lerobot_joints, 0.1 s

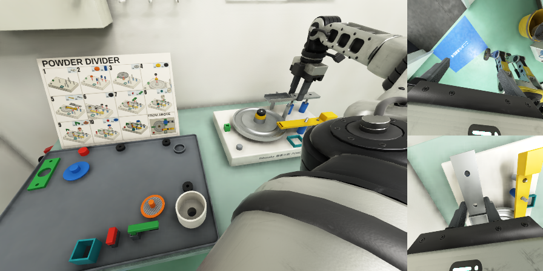R joints 72 104 -69 66 -87 95 -90, 217 -705 135, 0 1 -100, -80 60 0, 40. L joints 73 117 -54 128 -71 101 -165, 215 440 198, 0 0 -100, 0 -100 0, 110. Torso joints 443. Base. Head -47 42. Camera 97 -61 423, 51 -55 -67, -73 -68 0
{"right_j1.pos": 71.7, "right_j2.pos": 104.0, "right_j3.pos": -69.3, "right_j4.pos": 65.6, "right_j5.pos": -87.0, "right_j6.pos": 94.7, "right_j7.pos": -90.4, "right_grip.pos": 36, "left_j1.pos": 72.6, "left_j2.pos": 116.9, "left_j3.pos": -53.6, "left_j4.pos": 127.7, "left_j5.pos": -71.0, "left_j6.pos": 101.2, "left_j7.pos": -164.9, "left_grip.pos": 100, "t1.pos": 442.6, "forward.pos": 0.0, "left.pos": 0.0, "turn_left.pos": 0.0, "pan.pos": -47.1, "tilt.pos": 41.9}

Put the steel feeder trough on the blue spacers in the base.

{"right_j1.pos": 71.6, "right_j2.pos": 104.0, "right_j3.pos": -69.8, "right_j4.pos": 65.8, "right_j5.pos": -86.7, "right_j6.pos": 94.1, "right_j7.pos": -90.7, "right_grip.pos": 24, "left_j1.pos": 72.6, "left_j2.pos": 116.9, "left_j3.pos": -53.7, "left_j4.pos": 127.7, "left_j5.pos": -71.0, "left_j6.pos": 101.2, "left_j7.pos": -164.9, "left_grip.pos": 100, "t1.pos": 442.7, "forward.pos": 0.0, "left.pos": 0.0, "turn_left.pos": 0.0, "pan.pos": -47.1, "tilt.pos": 41.9}
